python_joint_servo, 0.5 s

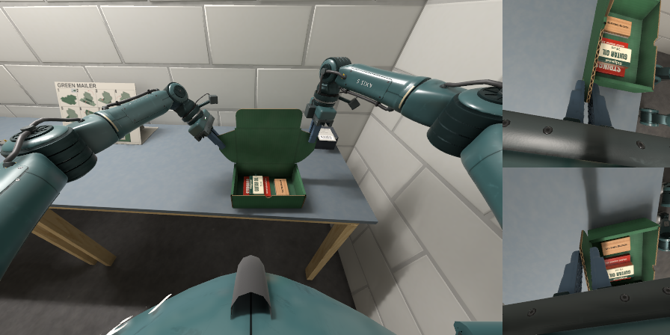R joints 99 24 -99 49 -78 90 -64, 619 -212 195, 0 6 -100, -100 0 0, 13. L joints 86 24 -85 49 118 -76 -70, 621 106 166, 0 -58 -81, -100 1 -1, 7. Torso joints 377. Base. Head 0 42. Camera 113 0 511, 74 0 -67, 0 -100 0
right.servo_j([1.723, 0.412, -1.724, 0.863, -1.353, 1.565, -1.125])
right.gripper.move(0.013)
left.servo_j([1.504, 0.414, -1.479, 0.853, 2.058, -1.330, -1.215])
left.gripper.move(0.007)
torso.move(0.377)
base.move(0.000, 0.000, 0.000)
head.move(-0.001, 0.735)

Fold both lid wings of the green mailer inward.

right.servo_j([1.734, 0.435, -1.728, 0.917, -1.351, 1.558, -0.983])
right.gripper.move(0.000)
left.servo_j([1.535, 0.498, -1.550, 1.024, 2.069, -1.206, -1.045])
left.gripper.move(0.000)
torso.move(0.373)
